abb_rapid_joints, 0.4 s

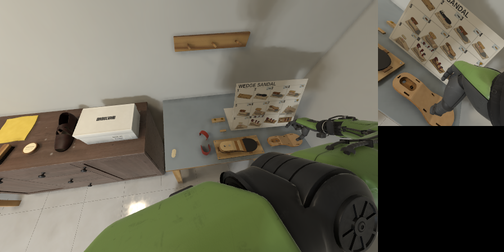R joints -55 80 48 37 88, 217 -710 98, -4 2 -100, 99 -16 -5, 50, tips 15 2 124, 15 91 126, 6 43 75, -10 40 66. Torso joints 790. Base. Head -22 58. Camera 114 -26 731, 49 -20 -85, -38 -93 0
MoveAbsJ [-55.2,80.3,48.5,36.8,88.2], vmax, fine, tool0;
g_MoveTo 50.3;
Set_thumb [14.8,2.0,124.4];
Set_index [15.1,91.0,125.7];
Set_middle [6.3,43.5,74.8];
Set_ring [-9.6,40.3,66.1];
Set_torso [790.3];
Set_base [0.0,0.0,0.0];
Set_head [-22.0,58.0];

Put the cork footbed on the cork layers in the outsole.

MoveAbsJ [-54.2,77.6,54.0,24.5,84.3], vmax, fine, tool0;
Set_thumb [14.8,2.1,124.5];
Set_index [15.1,90.8,125.5];
Set_ring [-9.5,40.2,66.1];
